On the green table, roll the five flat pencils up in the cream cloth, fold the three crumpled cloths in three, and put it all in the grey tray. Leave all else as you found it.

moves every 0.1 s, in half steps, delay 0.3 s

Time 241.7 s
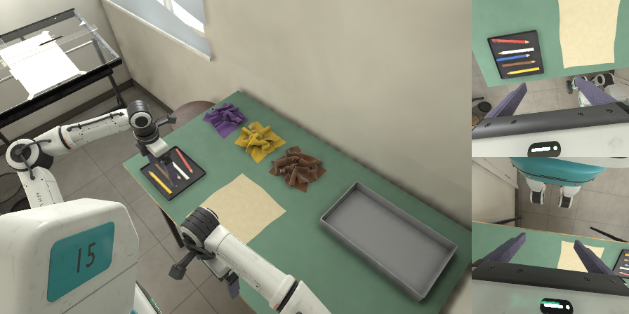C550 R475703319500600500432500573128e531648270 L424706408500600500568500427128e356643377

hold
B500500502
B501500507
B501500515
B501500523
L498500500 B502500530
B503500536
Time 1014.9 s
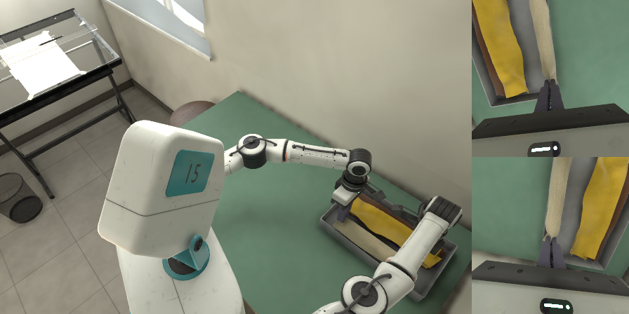C550 R610736335496600492573508568003e555672293 L574736374498599490427492432003e502673399

R502516504502500500500 L504516503
R502512504 L504514503502500498500
R505508505502500498500 L504510503
R507506507504500498500 L507506507504500498500
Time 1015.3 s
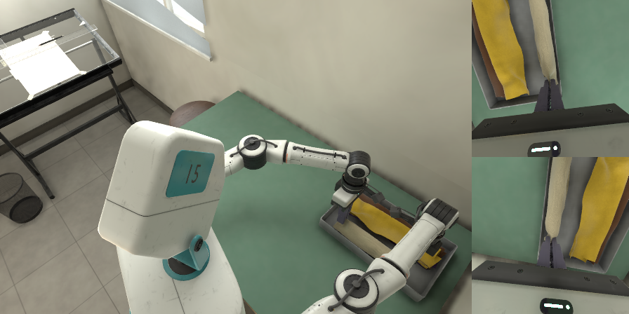C550 R611740336497600492573508568003e553675297 L575740375499599490427492432003e502674399

R509506509503500496500e508498483 L509504507503500496500
R509504509505500495500 L511504507503500494500
R509502511505500495500 L511504511505500493500
R509504511505500495500 L511504511505500495500
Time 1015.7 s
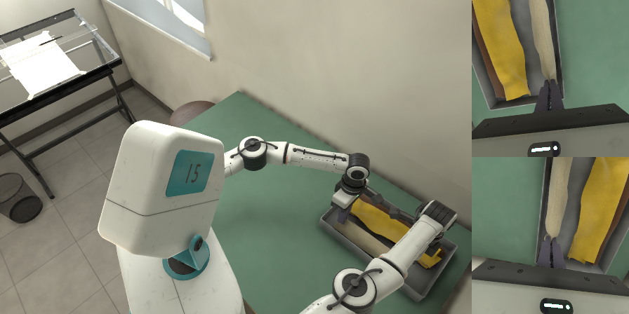C550 R612743337498600494573506568003e553677298 L576742376500600491427494432003e503675399

R509504511505500495500 L511504511503500496500
R511504511505500495500 L511504509503500496500
R512504513505500495500 L509504509505500495500
R511506511505500495500 L511504509505500493500
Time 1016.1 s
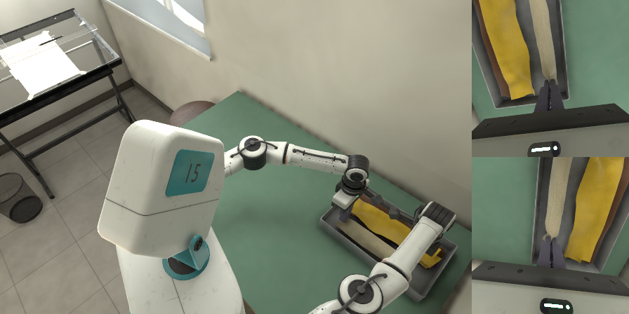C550 R615744339502600497573500568003e555676294 L578743378504600495427500432003e502675399

R511506511505500495500 L511504511505500493500
R509506511505500495500 L511506511503500496500
R512506513505500495500 L511508511503500496500
R513508510505500495500 L513508510505500493500
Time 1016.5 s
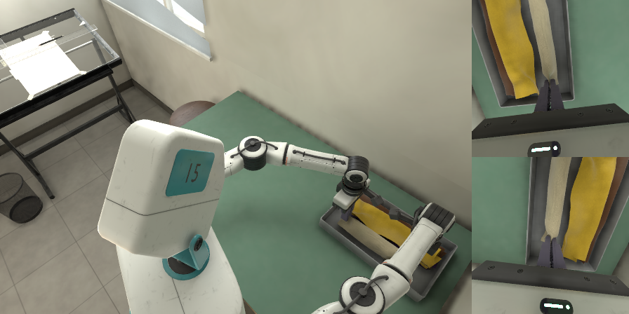C550 R617745342506600501573495568003e555677293 L581744380508600499427505432003e502675400

R512508513505500493500 L512508513505500493500
R512508513505500493500 L511510511505500495500
R509508509 L509508507503500496500
R505506507504498498500 L507506505503500496500
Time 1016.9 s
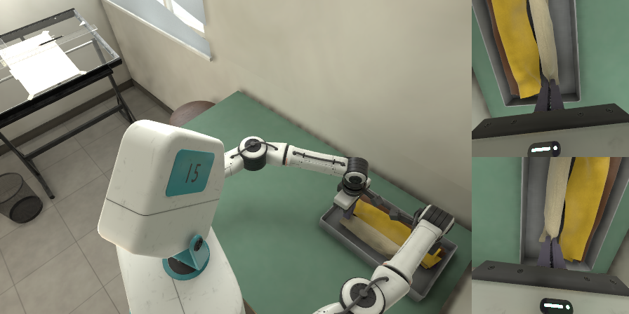C550 R620746344509599505573490568003e555678293 L583746383512599502427510432003e502676400

hold
R502500500
hold
hold
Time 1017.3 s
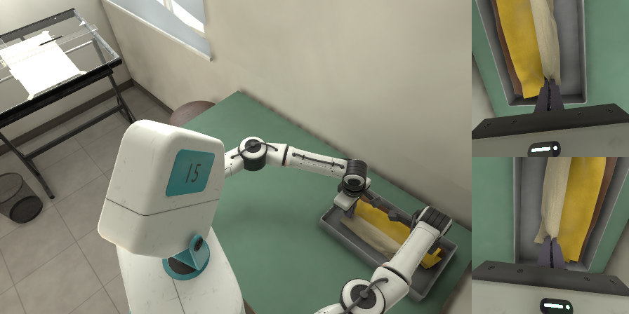C550 R621748346513599508572486568003e556678292 L585747385515599505428515432003e502677400

hold
R500502500 L500502500
R500504500 L500506500498500500500
R498508500498500500500 L500508500
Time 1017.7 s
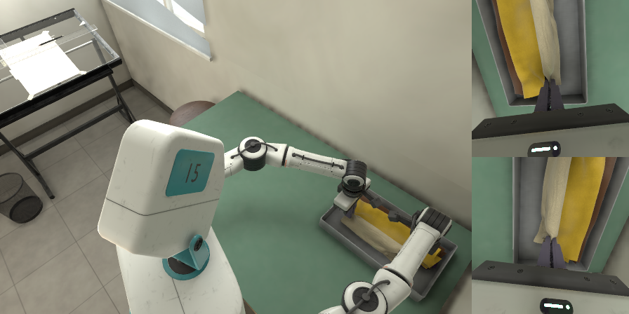C550 R622748346513599508572485568003e556678291 L585748385516599506428515432003e502677400

R498508500 L500508500
R500508500 L500508498
R500508498500500502500 L500508496500500502500
R498508498 L500508498
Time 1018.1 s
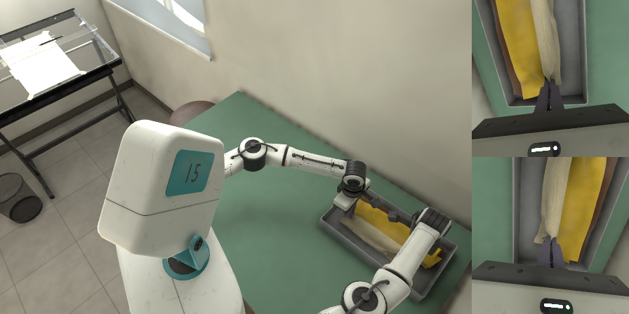C550 R622749346513599508572485568003e556679292 L585748385515599505428514432003e502677400

R498506498 L498508498498500500500
R498506498498500502500 L498508496498500500500
R498506498
L498504498
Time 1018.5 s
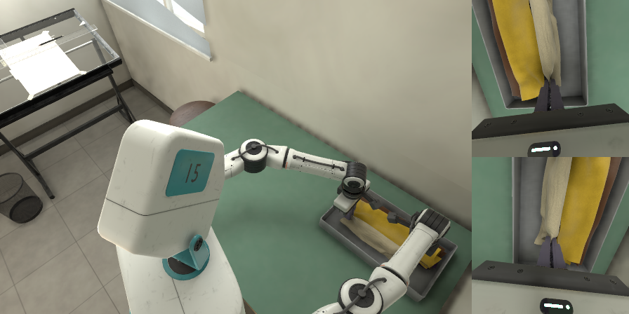C550 R621751346512599507572487568003e555680293 L585750385514599505428514432003e503678399

hold
R500500500
hold
hold
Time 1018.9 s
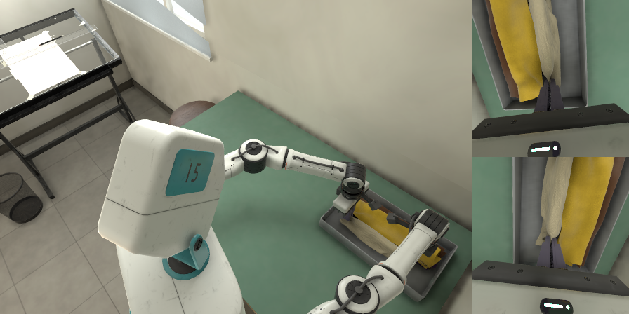C550 R621752345511599506572488568003e554681295 L585752384514599504428513432003e502679400

R498500500500500500511 L500500500498500500511
R498500500500500500518 L500500498498500500518
R498500498
R498500498500500500521 L498500498500500500521
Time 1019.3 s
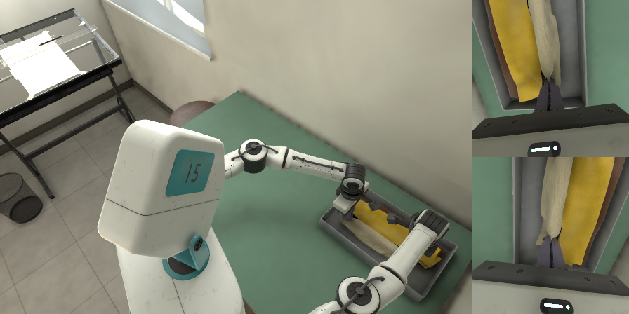C550 R621752345511599506572488568003e554681295 L584752384514599504428513432003e502679400

R500498496 L496498498
R502496496
R503494496 L498494502
R504492498 L497490504502500500500
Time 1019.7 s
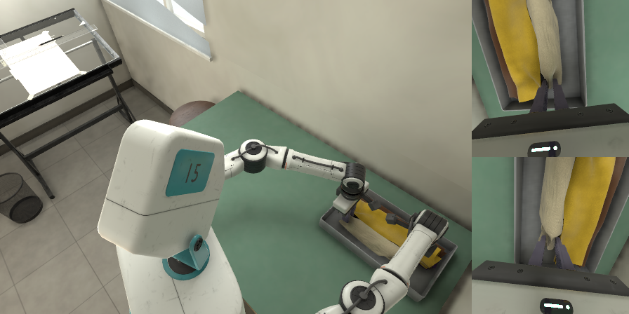C550 R620752345511599506572488568024e556680293 L584752384514599503428512432014e502679400

R504484500502500498500 L497486506
R506478497 L497482508502500498500
R505476495 L498476504
R502476498502500500505 L498474504500500500505
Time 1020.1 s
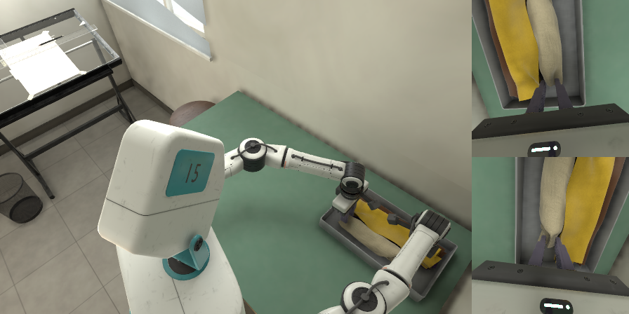C550 R621751344511599506572488568024e556680292 L584750384514599504428513432024e502678401

R500472500 L498472500e500478498
R496468500500500500516 L500470496500500500516
R491464505 L501464494
R487460506500500500514 L499460492500500500513
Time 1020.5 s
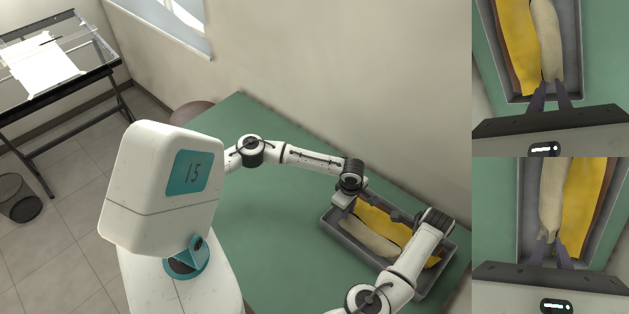C550 R622745344512599507572486568024e557677289 L583745385515599504428514432024e501676403

R485458506 L501456490
R485458506500500500511 L501458488500500500512
R483462506 L501462490
R485466506500500500505 L501468490500500500505
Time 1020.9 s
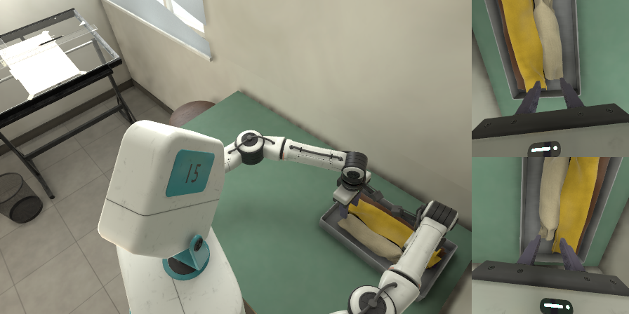C550 R620738345513599507572486568054e558673287 L583738384515599504428514432053e501671402

R491476505 L501476492
R492486503 L500484496
R496494500
hold
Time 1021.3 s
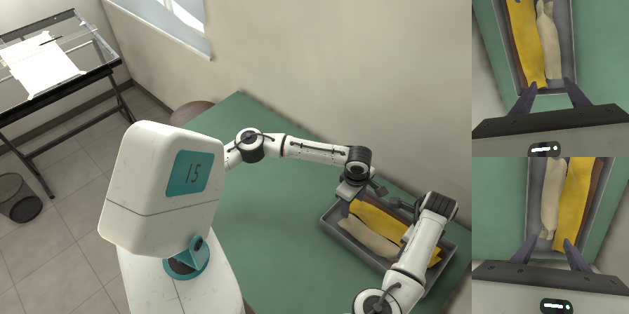C550 R617729346513599507572486568070e558668285 L583729382515599504428514432070e501667400

R500500500 L500500500
hold
R498500502
R494498503 L494498503
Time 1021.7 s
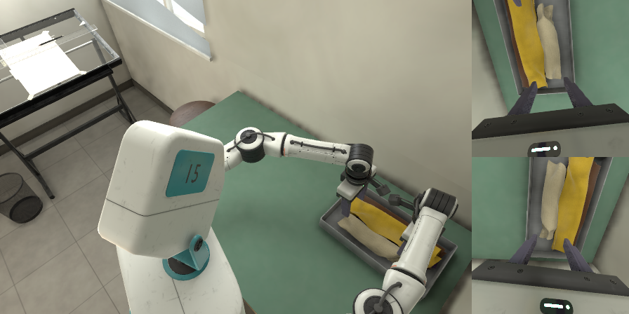C550 R616727346513599507572486568070e558666285 L583727381515599504428514432070e501666400

R487494506500500502504 L485496508500500502503
R475490511 L473492513
R466488516498500502507 L464488516498500500506
R456486517 L454484524e467482548
R448486522498498502509 L447484526498498502503
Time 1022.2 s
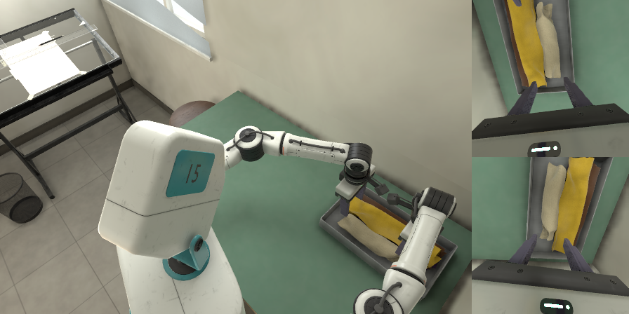C550 R614726347512599507572486568070e558666284 L582726382515599505428514432070e500666401

R446484521 L443484527498498504500
R444482523500500504510 L441482527
R444482521500500504500e496480500 L441482527496500502500
R444484521 L441484525
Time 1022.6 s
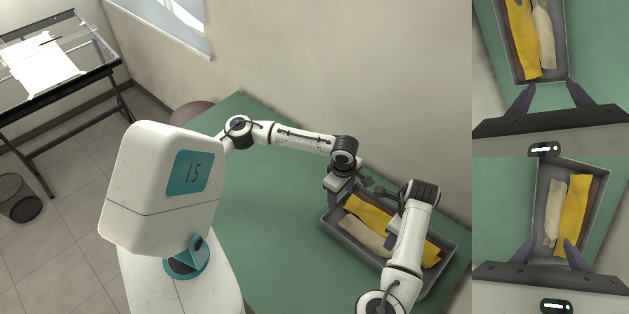C550 R605723351511599506572488569070e558663283 L572723387515599504428513432079e493663412

R444486519498498502500 L439486525498500504500
R442486517498500504500 L435486526
R437484516 L429484527500500504500
R429482516 L420484526501500506500e442490533
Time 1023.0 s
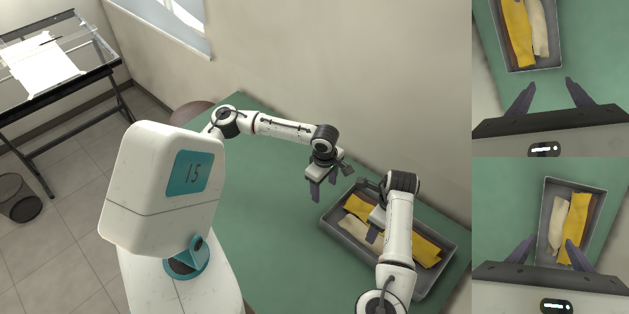C550 R592720356510599506572489569080e557659282 L559720393514599502428511431079e482662423

R425482517500498504500 L417484526501500506500e437490532
R425482517498498504500 L415484528501498506500e433494530
R429486516 L418484526503498506500
R433486514498500502500 L422486523503500506500
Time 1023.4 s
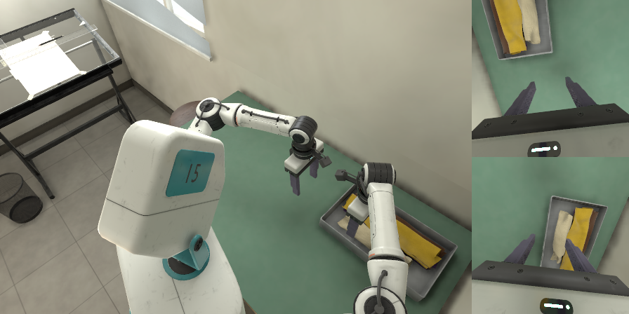C550 R578716360508599506572490569080e556656283 L543716398511599503428510431079e469660431

R441486511500500504500 L434486520501500506500
R451490510 L444488517501500506500
R464494506 L459492513
R478496505 L475496509500500504500
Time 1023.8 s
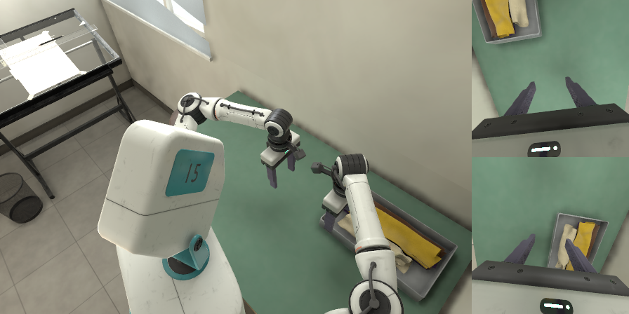C550 R562713363507600505572492569080e554653285 L525713404508600504428509431079e454660437

R490498501 L488498503
hold
hold
hold
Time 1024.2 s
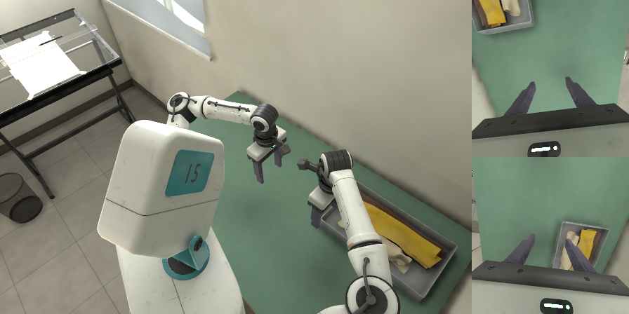C550 R554711365506600505572492569080e553651287 L515711407506600505428507431079e447661439

hold
hold
hold
hold
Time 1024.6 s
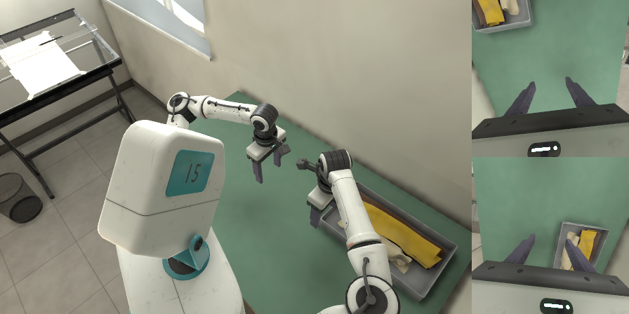C550 R554711365505600505572493569080e553651286 L515711407505600505428507431079e447661439

hold
hold
hold
hold
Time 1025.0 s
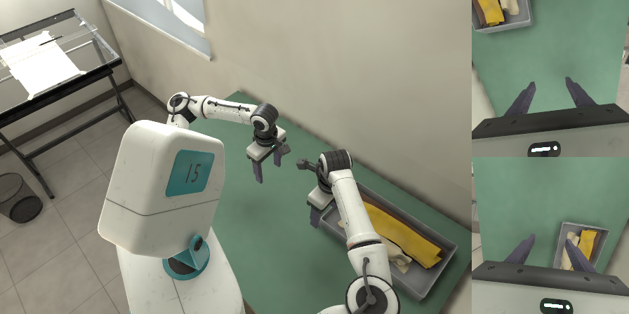C550 R554711365505600505572493569080e553651286 L515711407505600505428507431079e447661439

hold
hold
hold
hold
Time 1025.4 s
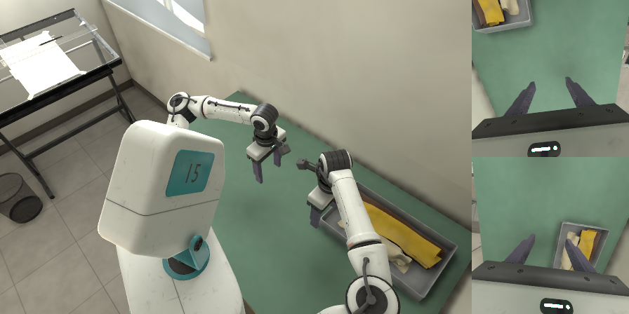C550 R554711365505600505572493569080e553651286 L515711407505600505428507431079e447661439

done
